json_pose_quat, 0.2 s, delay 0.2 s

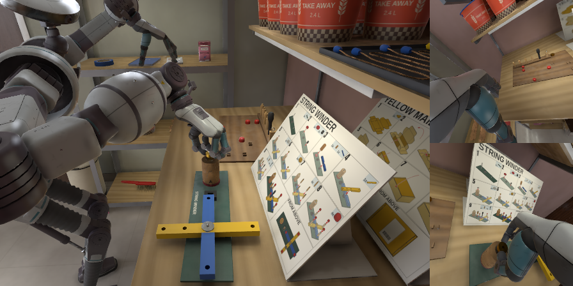R 519 -513 1002, 2 1 -100, 50 -86 0, 12, tips 24 35 133, 26 78 135, 9 56 78. L 508 15 1204, 0 0 -100, -100 0 0, 119, tips 21 14 152, 30 -130 154, 6 -130 154. Camera 270 -1134 1406, 35 81 -47, 91 -41 -2
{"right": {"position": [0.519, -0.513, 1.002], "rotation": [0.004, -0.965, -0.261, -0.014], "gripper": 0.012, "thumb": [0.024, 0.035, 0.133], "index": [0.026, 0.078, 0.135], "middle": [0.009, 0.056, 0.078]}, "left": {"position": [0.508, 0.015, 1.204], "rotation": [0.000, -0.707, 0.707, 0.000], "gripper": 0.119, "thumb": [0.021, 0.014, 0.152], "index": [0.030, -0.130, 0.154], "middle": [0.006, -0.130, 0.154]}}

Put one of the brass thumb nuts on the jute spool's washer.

{"right": {"position": [0.518, -0.512, 1.003], "rotation": [0.002, -1.000, -0.010, -0.005], "gripper": 0.000, "thumb": [0.024, 0.041, 0.131], "index": [0.027, 0.072, 0.133]}, "left": {"position": [0.509, 0.015, 1.203]}}
